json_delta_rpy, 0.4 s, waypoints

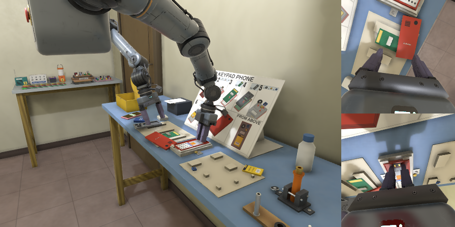R 489 -2 967, -25 0 -97, -2 -100 0, 19. L 355 186 1029, 20 -28 -94, -96 -23 -13, 80. Base. Camera -99 -756 1382, 47 83 -30, 86 -50 -2

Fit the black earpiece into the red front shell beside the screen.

{"right": {"position": {"x": -1.3, "y": 1.1, "z": -4.3}, "grip": 0.14}, "left": {"position": {"x": 0.3, "y": 0.2, "z": 0.2}}}
